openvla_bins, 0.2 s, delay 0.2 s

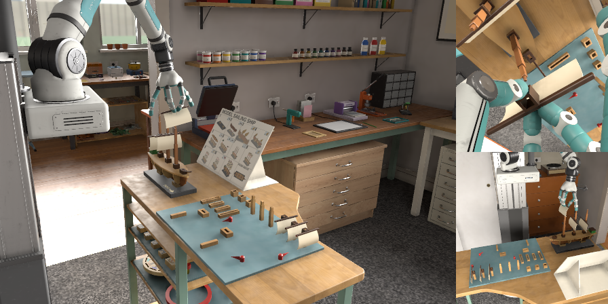R -212 -172 1634, 17 96 23, 51 11 -85, 16, tips 0 -20 147, 89 -29 145, 8 11 145, -8 11 146, -89 -29 145. Base. Camera 703, 2 -95 -31

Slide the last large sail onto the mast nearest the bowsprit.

128 128 127 128 128 128 1 128 128 128 128 128 128 128 128 128 128 128 128 128 128 128 128 128 128
